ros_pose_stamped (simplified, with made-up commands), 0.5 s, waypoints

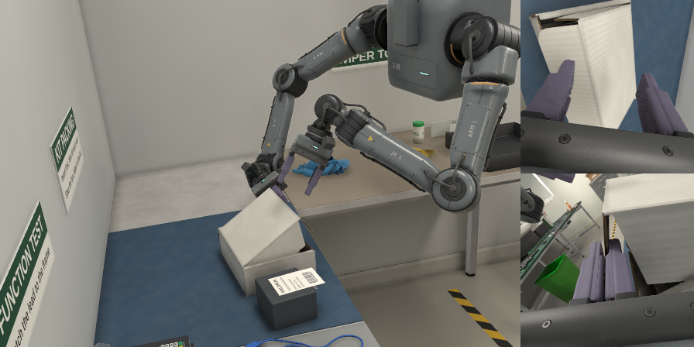R 454 -102 136, 0 100 0, 89 0 -46, 6. L 467 57 244, 55 6 -83, 79 -33 51, 66. Base. Camera 929 1284 797, -27 -89 -37, -94 33 -10
right_pose: {position: {x: 0.4543, y: -0.1022, z: 0.1363}, orientation: {x: -0.604, y: -0.368, z: -0.367, w: 0.605}}
right_gripper: {position: 0.0063}
left_pose: {position: {x: 0.4668, y: 0.0573, z: 0.2440}, orientation: {x: 0.777, y: 0.558, z: 0.252, w: 0.145}}
left_gripper: {position: 0.0658}
base: {forward: 0.0000, left: 0.0000, turn_left: 0.000}

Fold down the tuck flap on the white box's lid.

right_pose: {position: {x: 0.4547, y: -0.1018, z: 0.1361}, orientation: {x: -0.604, y: -0.369, z: -0.367, w: 0.604}}
right_gripper: {position: 0.0083}
left_pose: {position: {x: 0.4674, y: 0.0075, z: 0.2352}, orientation: {x: 0.705, y: 0.670, z: 0.171, w: 0.158}}
base: {forward: -0.0002, left: -0.0003, turn_left: 0.000}
